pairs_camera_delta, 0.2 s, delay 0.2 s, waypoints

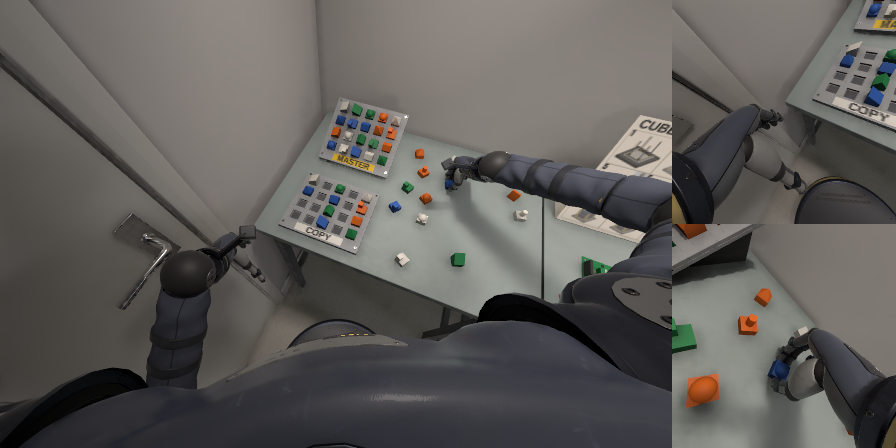R 379 -135 796, 0 48 88, 14 -87 47, 25, tips 15 26 125, 24 67 125, 6 67 125, -10 40 66, -21 39 59. L -204 86 592, 33 45 83, 52 65 -55, 96, tips 15 12 123, 21 -106 124, 4 -106 125, -13 -107 122, -28 -104 102. Base. Camera 653, 0 -48 -88

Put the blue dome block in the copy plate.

R: position x=+0 y=-2 z=-4 rotation rx=+0.2 ry=+0.1 rz=+0.0 grip=-17 thumb thumb_x=+1 thumb_y=+17 thumb_z=-5 index index_x=-1 index_y=-8 index_z=-2 middle middle_x=+0 middle_y=-7 middle_z=-3 ring ring_x=+0 ring_y=+0 ring_z=-3 little little_x=+1 little_y=+0 little_z=-3 | L: position x=+0 y=+0 z=+0 rotation rx=-0.1 ry=+0.0 rz=+0.5 | base forward=+0 left=+0 turn_left=+0.0
